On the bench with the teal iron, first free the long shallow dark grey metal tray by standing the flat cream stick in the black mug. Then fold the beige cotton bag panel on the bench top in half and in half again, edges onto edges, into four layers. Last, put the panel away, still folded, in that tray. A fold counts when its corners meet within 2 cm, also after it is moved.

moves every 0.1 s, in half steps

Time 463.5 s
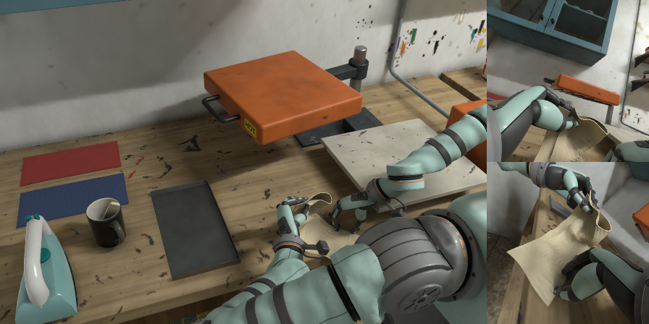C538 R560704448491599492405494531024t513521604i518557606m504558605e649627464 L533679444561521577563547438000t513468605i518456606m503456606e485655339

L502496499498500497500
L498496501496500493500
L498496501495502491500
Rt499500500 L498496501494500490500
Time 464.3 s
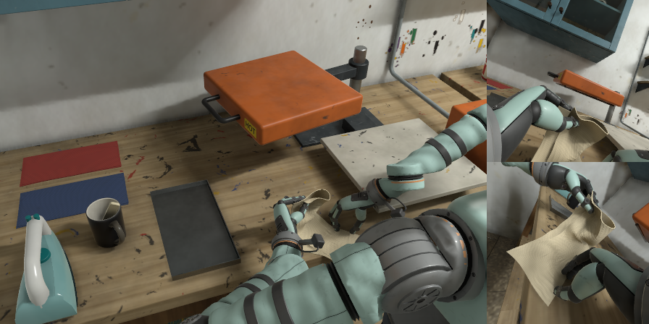C538 R560704448491599492405494531024t513521604i518557606m504558605e649627464 L532678444563519575567535435000t513468605i518456606m503456606e483653340

L498496501495500491500
L498496501495500491500
L498496501495500491500
L497496499495500491500
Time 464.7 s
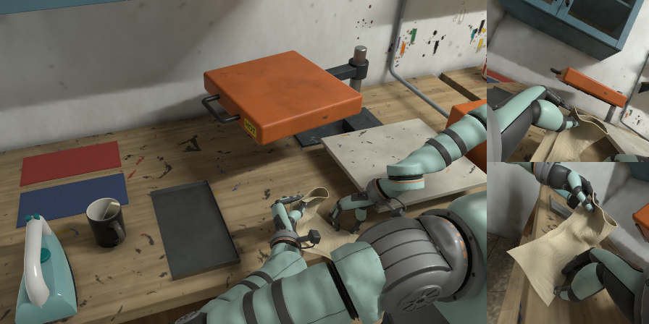C538 R560704448491599492405494531024t513521604i518557606m504558605e649627464 L531678445565518574569528433000t513468605i518456606m503456606e483651340

L497496499495500491500
L498496501495500491500
Rt499499500 L498496501495500491500
L498496501495500491500
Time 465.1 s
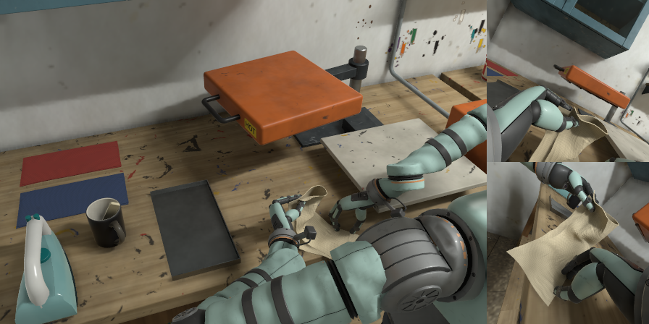C538 R560704448491599492405494531024t513521604i518557606m504558605e649627464 L530678445566516573571519432000t513468605i518456606m503456606e482650341

L498496501495500491500
L498496501495500491500
L498496501493500493500
L498496501493500493500
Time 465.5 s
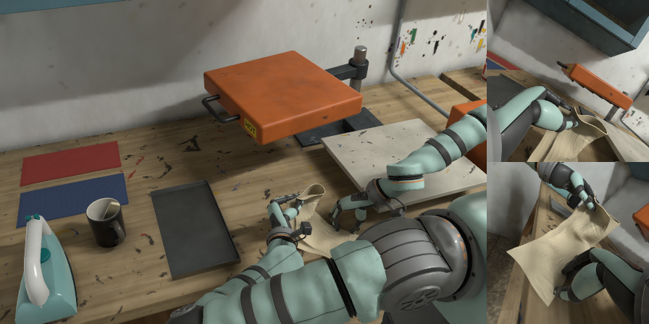C538 R560704448491599492405494531024t513521604i518557606m504558605e649627464 L529678445567515573572511431000t513468605i518456606m503456606e481648341

L498496501495500491500
L498496501495500491500
L498496501495500491500
L498496501494500490500
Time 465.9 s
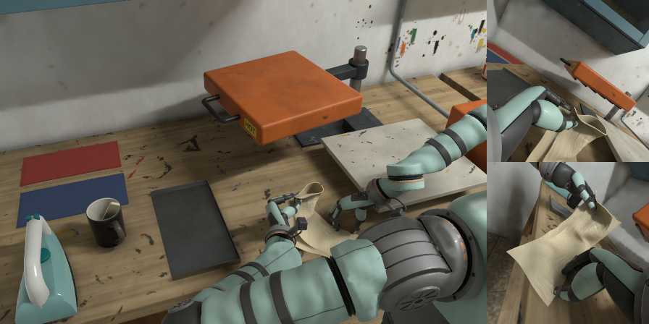C538 R560704448491599492405494531024t513521604i518557606m504558605e649627464 L528677446568514572572504431000t513468605i518456606m503456606e480646342

L498496501495500491500
L498496501495500491500
L498496501495500491500
L497496499495498491500
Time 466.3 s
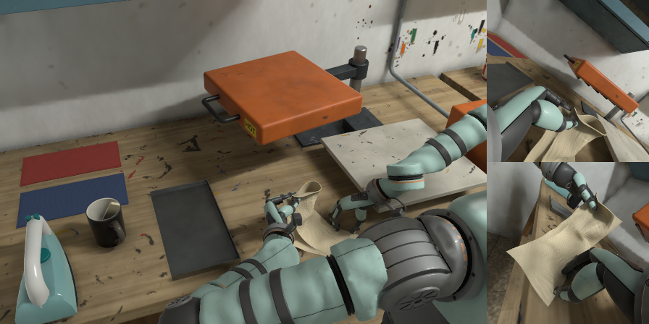C538 R560704448491599492405494531024t513521604i518557606m504558605e649627464 L527677446569511571572495431000t513468605i518456606m503456606e479644342

L497496499495498491500
R502496499 L498496501496500493500
R500486500
R497476499 L502496499499500498500
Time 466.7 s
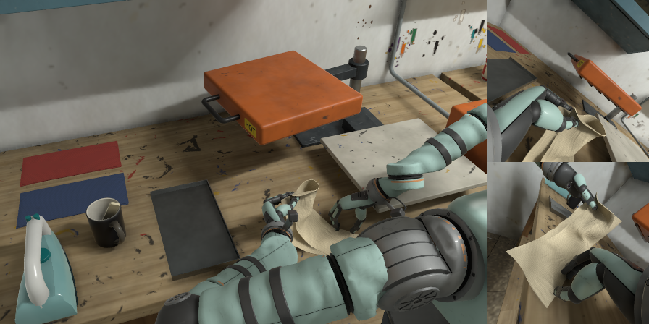C538 R560703448491599492405494531024t512521604i518557606m504558605e649626464 L526677447569510571572489432000t513468605i518456606m503456606e479643342

R491476501t501500500
R483478503
R479482504
R477486505
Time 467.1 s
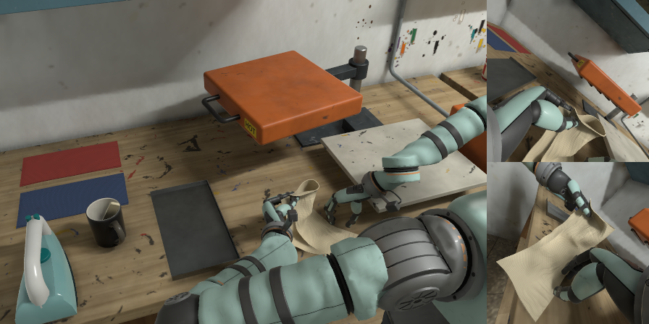C538 R557699449491599492405494531024t513521604i518557606m504558605e646623464 L526677447569510571572489432000t513468605i518456606m503456606e479643342

R479490504
R482490504
R489492502
R499496498
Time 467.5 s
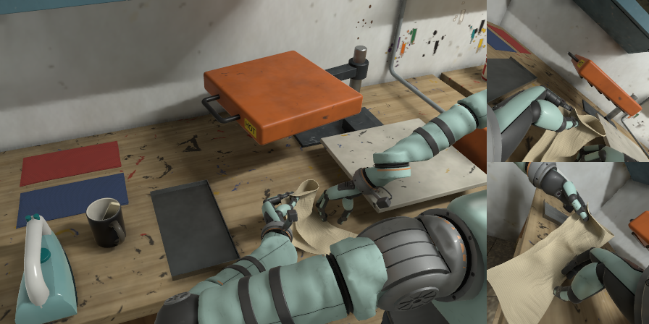C538 R552697450491599492405494531024t513521604i518557606m504558605e642621463 L526677447569510571572489432000t513468605i518456606m503456606e479643342

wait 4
R503498498
hold
hold
R494500499
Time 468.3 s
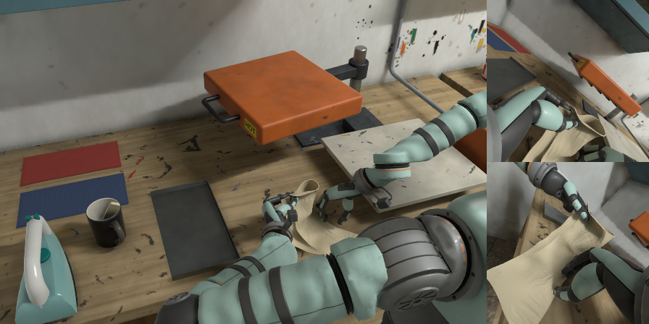C538 R552698450491599492405494531024t513521604i518557606m504558605e642621463 L526677447569510571572489432000t513468605i518456606m503456606e479643342

R487502498
R487506498
R491512501
R497514499
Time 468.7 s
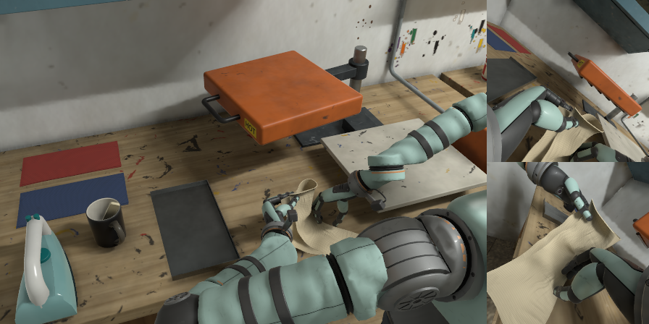C538 R549700450491599492405494531024t513521604i518557606m504558605e639623462 L526677447569510571572489432000t513468605i518456606m503456606e479643342

R502514499
R503514501
R502512499
R503506498 L507496496501500502500
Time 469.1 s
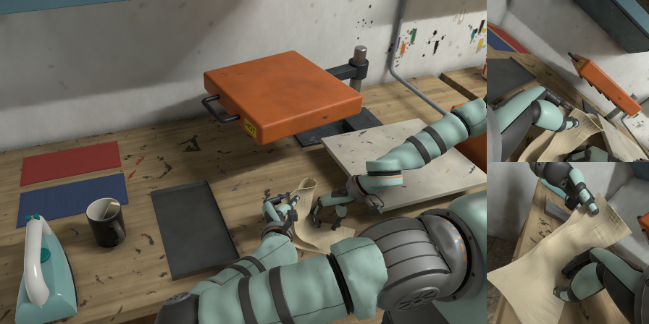C538 R549703450491599492405494531024t513521604i518557606m504558605e639626462 L526677447569510571572489432000t513468605i518456606m503456606e479643342

R503500498 L510494494503500505500
L511492495504500507500
L511492495503500505500
L510492494503500505500
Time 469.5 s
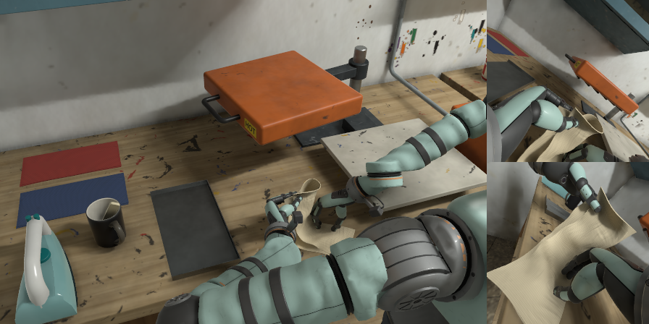C538 R549704450491599492405494531024t513521604i518557606m504558605e639626462 L528676446569511572572493431000t513468605i518456606m503456606e479644342

R502498499 L512492493503500505500
L512492493503500505500
L510494494504502507500
L510494494503502505500
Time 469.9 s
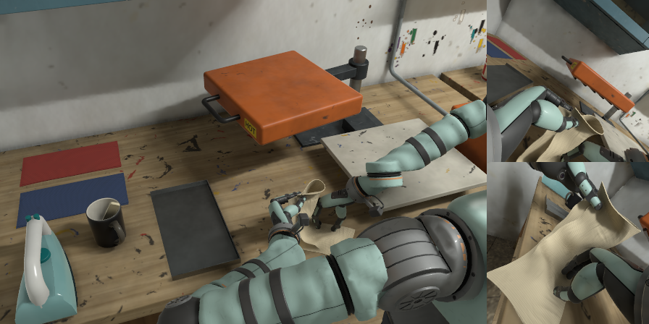C538 R549704450491599492405494531024t513521604i518557606m504558605e639626462 L530675445568512572573497431000t513468605i518456606m503456606e479644342

L510492494503500505500
hold
hold
Rt499500500
